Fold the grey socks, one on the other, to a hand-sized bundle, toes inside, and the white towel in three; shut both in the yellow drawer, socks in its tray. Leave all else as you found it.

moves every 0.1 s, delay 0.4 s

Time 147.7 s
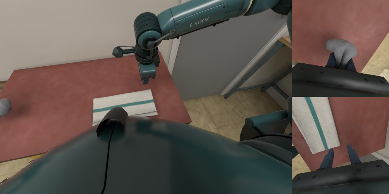C556 R497590333495597524480475595040e572514321 L363602299499600500527500404021e364535226

L548487478500502500500
L548487478500502499500
L548486478500503499500
L545487479
L529492486
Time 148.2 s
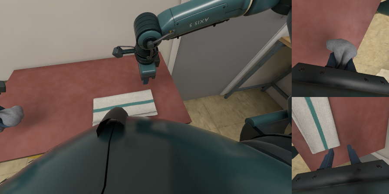C556 R497590333495597524480475595040e572514321 L387595287499600500524500403021e365536215

L512498495499501499500
L502500500
hold
hold
hold
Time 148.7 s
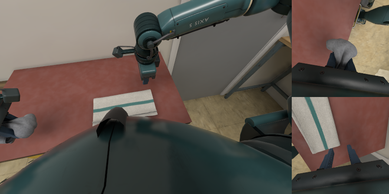C556 R497590333495597524480475595040e572514321 L407589277499600500521500402021e365536214

hold
L500499501
hold
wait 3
L500500502 B499500500
L500500503 B497501500
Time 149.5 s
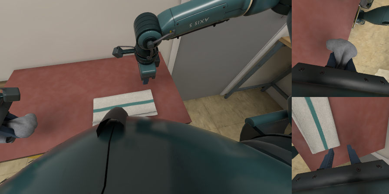C556 R497590333495597524480475595040e572514321 L407589278500600500521500402021e365535215

L501500505 B495501500
L501500506 B494502500
L501500508 B493503500
L501500509 B492504500
L501500510 B490504500
L502500512 B489504500
L502500513e500496514 B488504500
